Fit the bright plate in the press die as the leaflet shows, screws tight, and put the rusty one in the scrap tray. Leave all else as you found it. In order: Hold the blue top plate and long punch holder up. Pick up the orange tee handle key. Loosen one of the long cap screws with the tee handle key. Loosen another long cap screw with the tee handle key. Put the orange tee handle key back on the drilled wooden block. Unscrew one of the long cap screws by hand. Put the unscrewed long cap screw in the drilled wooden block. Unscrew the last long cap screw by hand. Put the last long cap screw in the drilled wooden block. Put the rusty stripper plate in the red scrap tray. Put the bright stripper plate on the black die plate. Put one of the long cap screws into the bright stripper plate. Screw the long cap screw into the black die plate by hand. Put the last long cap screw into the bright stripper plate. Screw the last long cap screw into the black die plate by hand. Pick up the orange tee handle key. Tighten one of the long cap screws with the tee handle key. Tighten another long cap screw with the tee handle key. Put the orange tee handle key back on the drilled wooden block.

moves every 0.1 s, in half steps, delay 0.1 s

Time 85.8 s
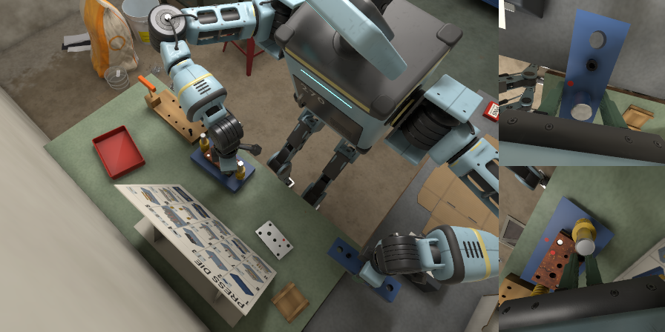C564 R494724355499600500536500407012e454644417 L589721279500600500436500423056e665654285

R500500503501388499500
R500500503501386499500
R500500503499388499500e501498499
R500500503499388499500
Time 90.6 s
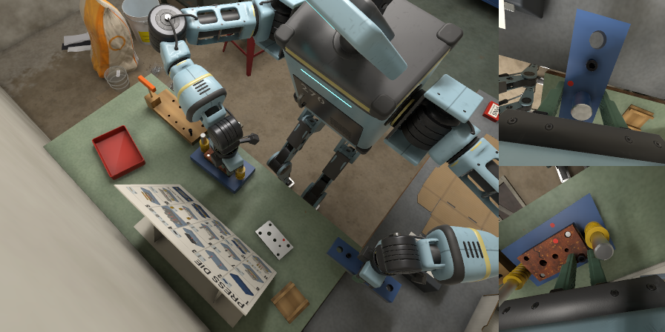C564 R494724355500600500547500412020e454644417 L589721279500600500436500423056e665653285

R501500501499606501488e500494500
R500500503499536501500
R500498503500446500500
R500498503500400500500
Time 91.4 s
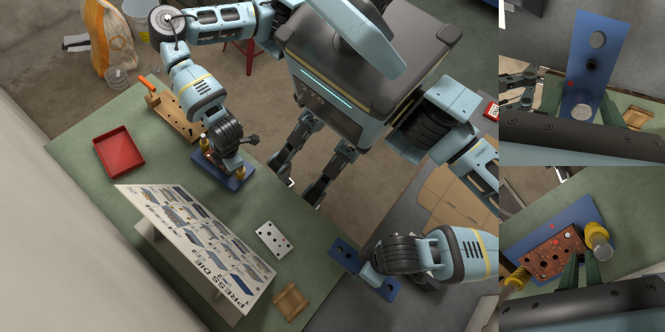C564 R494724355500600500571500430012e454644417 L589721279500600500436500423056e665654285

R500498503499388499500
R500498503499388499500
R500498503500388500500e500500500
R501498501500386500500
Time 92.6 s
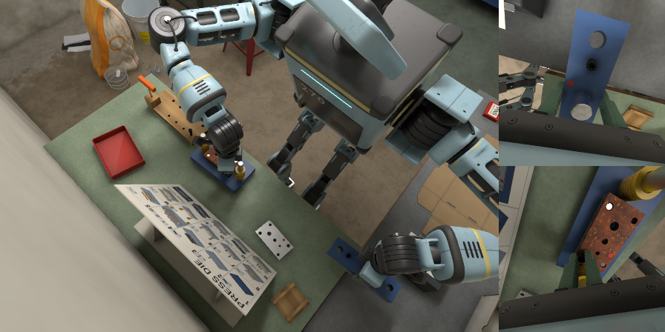C564 R493724355500600500478500598012e453645417 L589721279500600500436500423056e665653285

R500500503500386500500e502500496
R500500503500388500500
R500500503500390500500
R500500503500388497500e501500499
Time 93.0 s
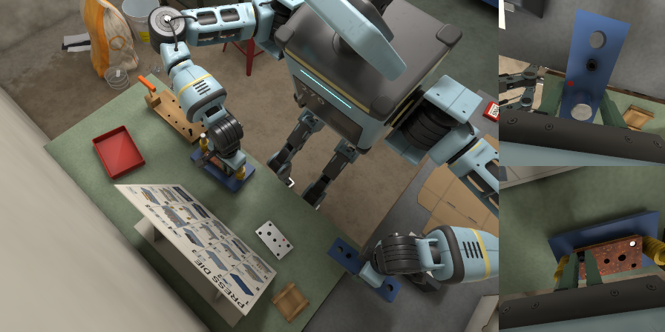C564 R494724355500600500412499547012e453645417 L589721279500600500436500423056e665654285

R500500503500388497500
R500500503500388500500
R500500503500418500500
R500500503500464500500
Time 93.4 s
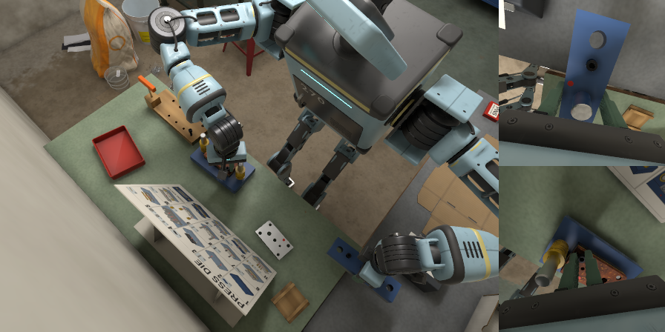C564 R494724355500600501403500475012e453646417 L589721279500600500436500423056e665654285

hold
hold
R500500503500548500510e500496500
R500500503499596501508
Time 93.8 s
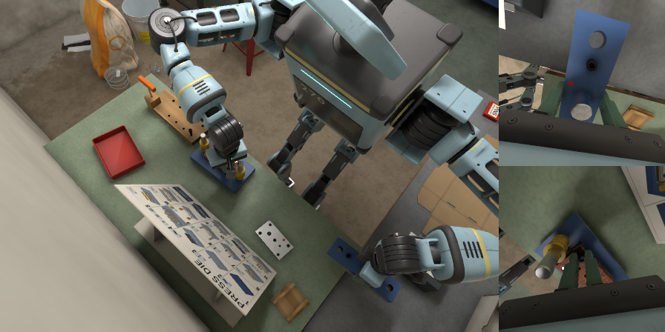C564 R494724355500600501409500459012e453646417 L589721279500600500436500423056e665654285

R500500503499612501500e501496499
R500498503500612500500
R500498503500612500500
R500500503500612500500e500498500
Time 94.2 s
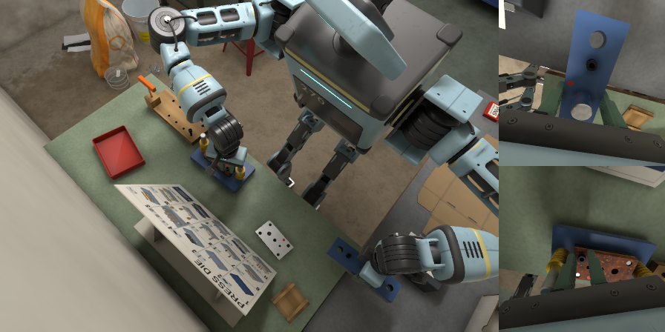C564 R494724355500600501407500536020e453645417 L589721279500600500436500423056e665654285

R500500503499612501500
R501498501499612501500
R501498501500612500500e501496499
R500500503500612500500
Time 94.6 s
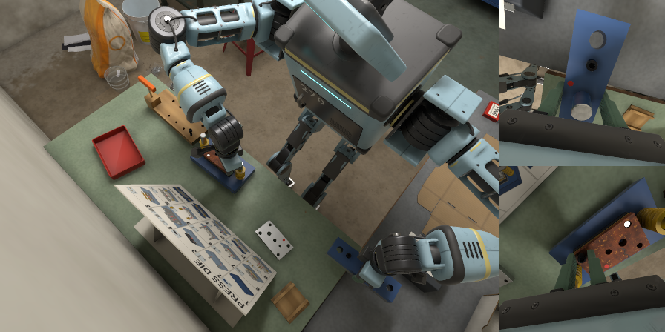C564 R494724355500600500465500594020e453645417 L589721279500600500436500423056e665654285

R499498501500612500500
R500500503500614500500e500498500
R500498503500614500500
R500498503500612500500
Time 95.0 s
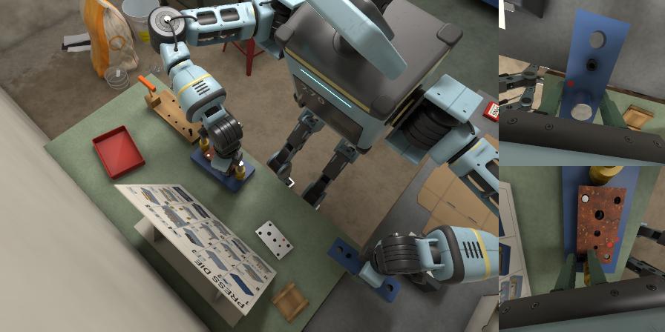C564 R494724355500600500558500581020e453645417 L589721279500600500436500423056e665653285

R500500503501610501500e502498496
R500500503500612503500
R500498503499612501500
R500498503500612500500e501496499
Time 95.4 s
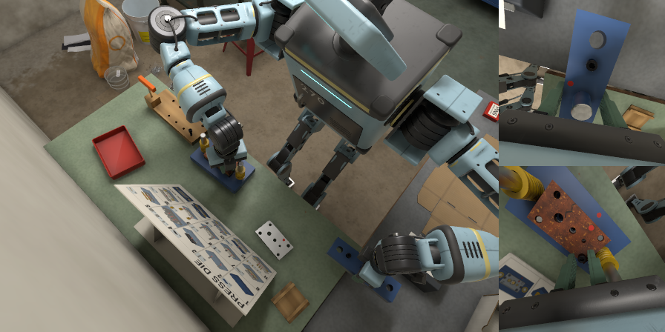C564 R494724355500600500599500510020e453645417 L589721279500600500436500423056e665654285

R500500503500614500500
R500500503499612501500
R500500503500612500500e501496499
R500500503500610500500
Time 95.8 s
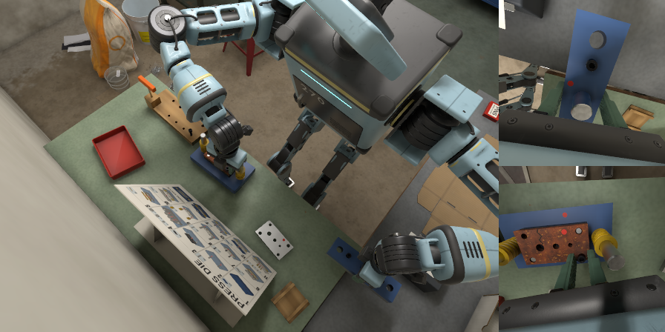C564 R494724355500600500579500439020e453644417 L589721279500600500436500423056e665654285

R500500503500610500500
R500500503500614500500
R500498503501608501488e503492494
R500498503500536500500
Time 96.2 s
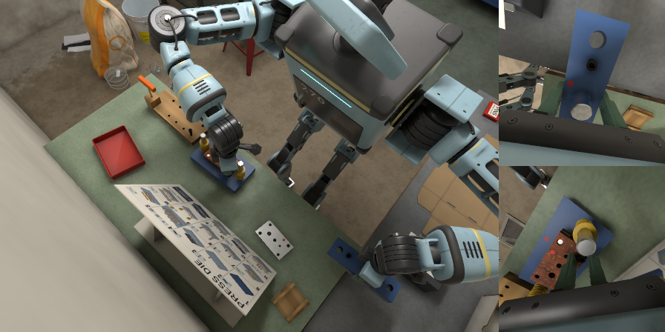C564 R494724355500600500507500400020e453644417 L589721279500600500436500423056e665653285

R500498503500444500500
R500498503500398500500
R500500503499388499500e501498499
R500500503499390499500
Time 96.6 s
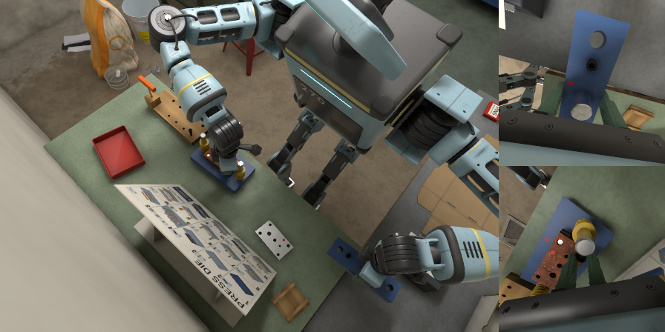C564 R494724355500600500536500407012e454643417 L589721279500600500436500423056e665654285

R500500503500390500500
R500500503500388500500
R500500503499386499500e500502500
R500500503499388499500
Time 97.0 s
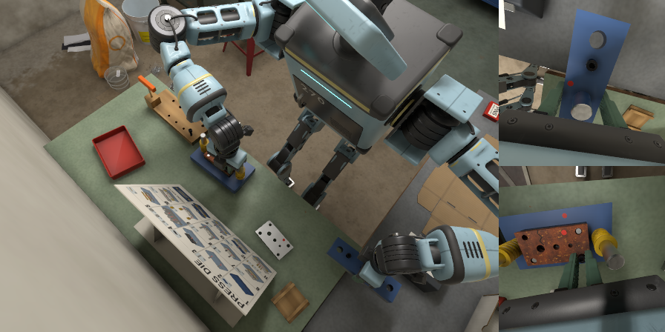C564 R494724355500600500594500466012e454644417 L589721279500600500436500423056e665654285

R501500501499388499500
R501500501499386499500e500500500
R501500501499388499500
R500500503500388500500
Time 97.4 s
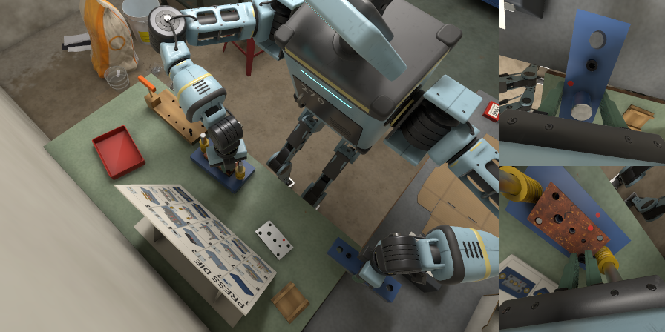C564 R493724355500600500588500548012e453644417 L589721279500600500436500423056e665654285

R500500503500386500500e500502500
R500500503499386499500
R501502501499388499500
R500502503500388500500e502500496
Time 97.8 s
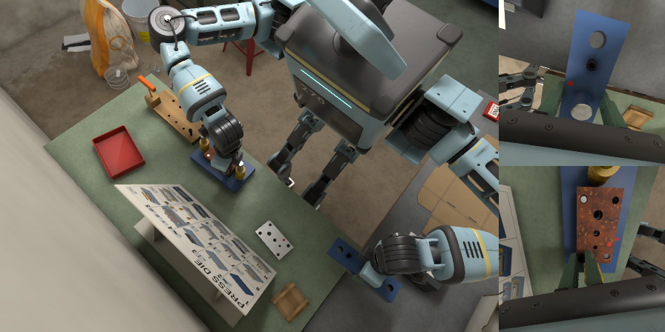C564 R493724355500600500520500598012e453645417 L589721279500600500436500423056e665653285

R500502503500390500500
R500502503501388499500
R500502503501386499500e500498500
R500502503499390499500
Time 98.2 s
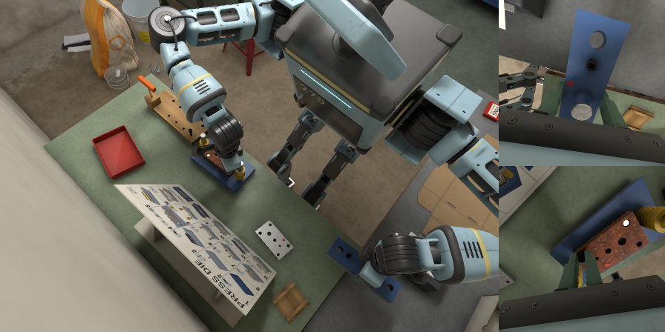C564 R494724355500600501439500579012e453645417 L589721279500600500436500423056e665654285

R500502503499388499500
R500502503500388500500
R500502503500390500500e502500496
R500502503500388500500
